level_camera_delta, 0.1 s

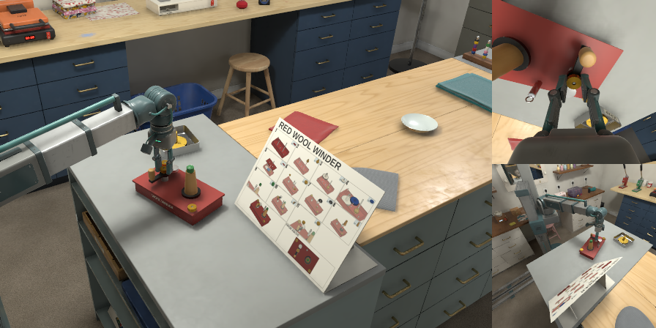R -220 895 1297, 0 100 0, -95 -1 31, 24. Base. Camera 986, 2 56 83, 100 -4 0

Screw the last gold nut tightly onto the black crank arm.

R500500500500502500491 B500500500
